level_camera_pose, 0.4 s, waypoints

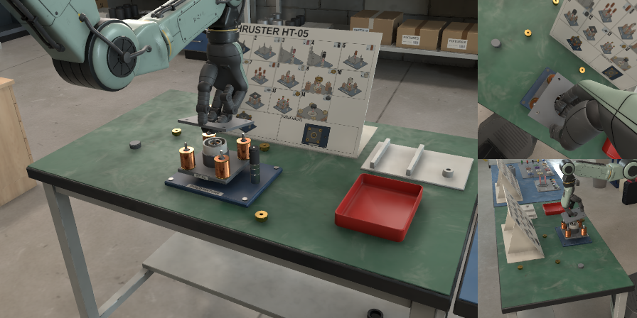R -89 406 930, -35 71 -61, 39 70 60, 11, tips 21 47 145, 31 79 151, 9 76 151, -14 51 67. Base. Camera 565, -2 47 88, 100 5 0
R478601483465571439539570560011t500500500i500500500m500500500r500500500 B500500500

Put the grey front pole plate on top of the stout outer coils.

R476605483465572440539570560000t502512495i498485496m499487493
